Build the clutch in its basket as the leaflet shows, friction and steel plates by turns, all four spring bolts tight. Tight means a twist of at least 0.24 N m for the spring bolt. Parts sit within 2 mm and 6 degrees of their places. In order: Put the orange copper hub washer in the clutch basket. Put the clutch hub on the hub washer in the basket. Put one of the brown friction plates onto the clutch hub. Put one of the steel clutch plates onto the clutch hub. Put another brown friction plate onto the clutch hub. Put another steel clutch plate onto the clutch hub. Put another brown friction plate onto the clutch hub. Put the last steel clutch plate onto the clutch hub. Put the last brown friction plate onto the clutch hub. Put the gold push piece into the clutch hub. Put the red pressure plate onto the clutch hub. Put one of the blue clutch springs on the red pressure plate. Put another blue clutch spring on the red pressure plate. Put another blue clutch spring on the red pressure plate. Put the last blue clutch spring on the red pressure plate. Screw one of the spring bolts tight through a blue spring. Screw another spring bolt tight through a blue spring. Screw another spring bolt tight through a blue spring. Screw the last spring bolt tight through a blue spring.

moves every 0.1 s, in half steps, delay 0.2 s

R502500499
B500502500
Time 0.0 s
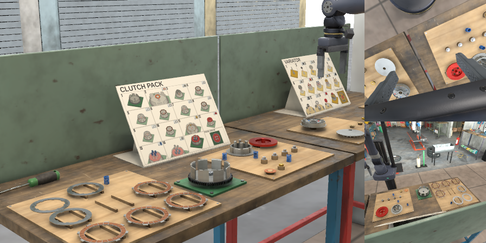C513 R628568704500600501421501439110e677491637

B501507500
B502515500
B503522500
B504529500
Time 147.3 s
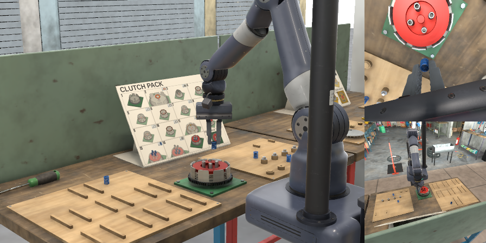C513 R521613647500600501400500501016e561496599

R493506477
hold
hold
hold
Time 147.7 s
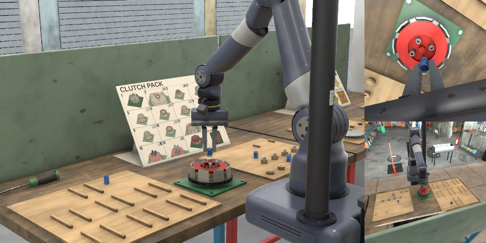C513 R517615635500600501400500501016e560495595

hold
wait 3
R503504501
R503510501
R502514499
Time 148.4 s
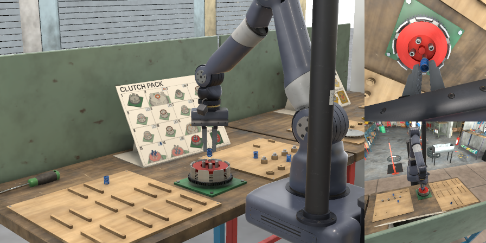C513 R517615636500600500400500501016e560495595

R502516499
R502522499
R502526499
R502520499
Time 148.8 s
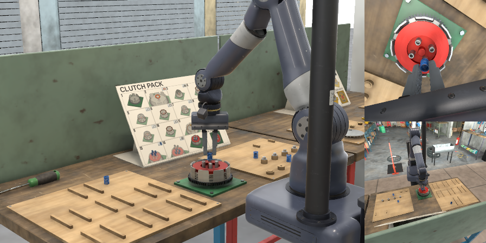C513 R518619636500600500400500501016e558497597

R502512499
R500506500
hold
hold
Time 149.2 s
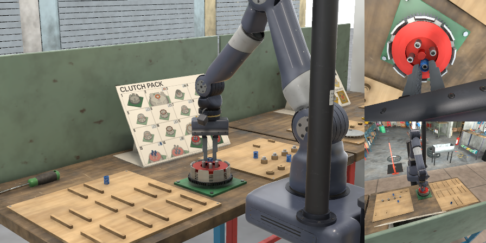C513 R518622636500600500400500501016e556498599

hold
R503498501500500500510
R503498501500500500507
hold
hold
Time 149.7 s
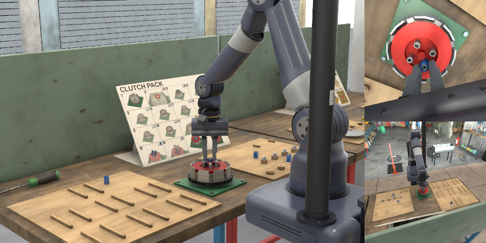C513 R518623636500600500400500501020e556498599

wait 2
R507484506
R515470516500500500506
R531472537
R550482558
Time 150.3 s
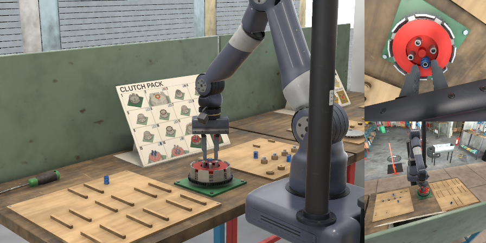C513 R518620637500600501400500501025e557497599

R562490573
R564494578
R566498582
R567500581
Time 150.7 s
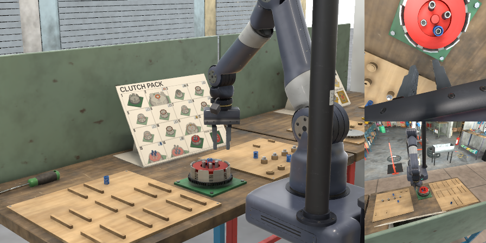C513 R529617650499600500400499501029e563497601

R567500579
R567500579
R565506580
R564512578
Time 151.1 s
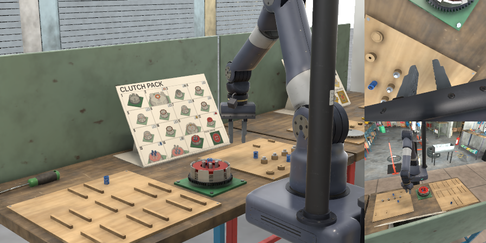C513 R544617667500600500400500501029e568499610

R563526574
R555538567
R536542544
R516536520
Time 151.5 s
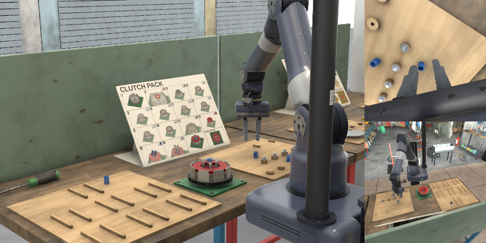C513 R558621684500600500400500501029e572504621

R506522504
hold
hold
hold
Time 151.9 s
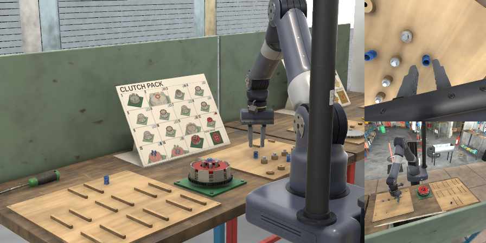C513 R561627688500600500400500501029e573510629

hold
hold
R499498498
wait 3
R499512496
R498526494
R500530496
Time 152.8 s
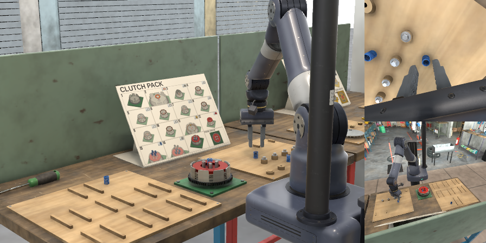C513 R561627688500600500400500501029e573510628

R501526497
R501516497
hold
hold
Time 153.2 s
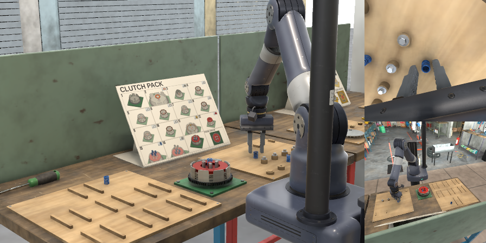C513 R561634687500600500400500501029e572512632

R500498500500500500494
hold
R502500499500500500494
hold
